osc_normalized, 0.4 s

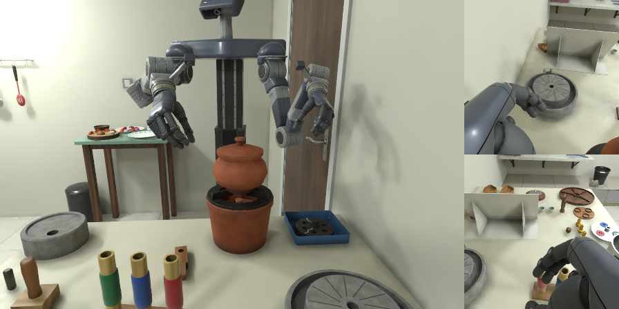R 746 -1 1164, 10 54 -84, 99 -17 1, 30, tips 15 24 124, 24 69 126, 6 69 125, -10 40 66, -21 39 59. L 523 309 1155, 35 -51 -79, -82 -57 1, 70, tips 15 -4 125, 24 -90 126, 7 -89 125, -10 -40 66, -21 -39 59. Base. Camera 1388 185 1315, -95 -11 -28, -12 99 -1

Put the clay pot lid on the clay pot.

done
